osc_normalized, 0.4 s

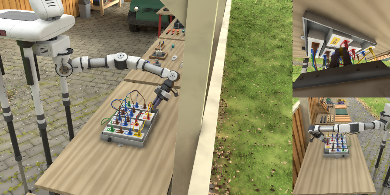R 833 18 122, -43 -38 -82, 65 -76 0, 12. Base. Camera 1195 -1470 1026, -24 84 -48, 96 28 2

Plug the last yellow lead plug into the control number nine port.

[-0.081, 0.036, -0.045, -0.146, 0.130, 0.385, 1.00, 0.000, 0.000, 0.000]
